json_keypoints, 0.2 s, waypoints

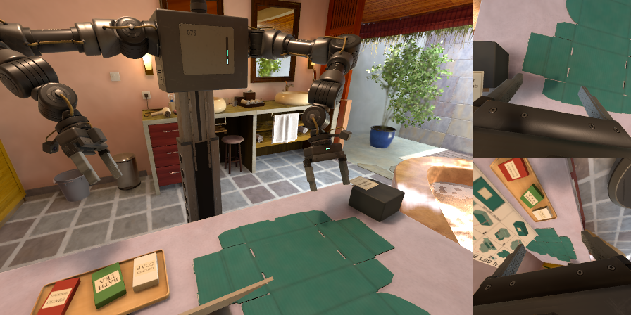R 415 -404 213, 47 32 -82, -87 32 -38, 110. L 617 181 125, 49 -9 -87, -17 -98 0, 110. Base. Camera 983 -332 455, -82 43 -39, 47 88 -1
{"right": {"points": [358.2, -442.3, 311.3, 471.5, -424.3, 237.5, 358.4, -383.3, 188.3]}, "left": {"points": [557.7, 191.6, 229.1, 605.6, 117.2, 125.2, 628.1, 245.3, 125.2]}, "base": [0.0, 0.0, 0.000]}

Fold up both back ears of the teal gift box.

{"right": {"points": [371.3, -387.4, 278.4, 487.1, -343.3, 221.2, 379.1, -345.3, 148.8]}, "left": {"points": [557.4, 191.6, 229.0, 605.2, 117.2, 125.1, 627.7, 245.2, 125.0]}}
